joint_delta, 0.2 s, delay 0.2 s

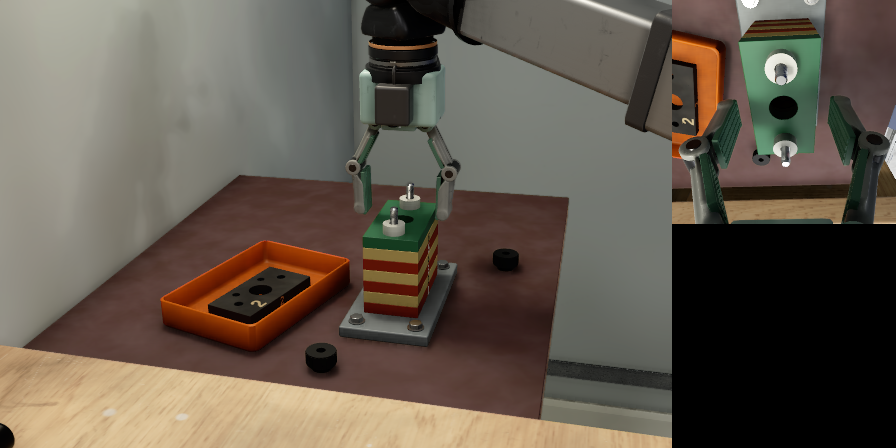R joints 33 101 150 150 0 -101 -124, 675 -406 107, 0 0 -100, -100 -1 0, 68. Torso joints 513. Base. Camera 490 371 399, 29 -89 -36, -95 -30 -3

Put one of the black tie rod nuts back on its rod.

R453539497497500461435479 B500500500
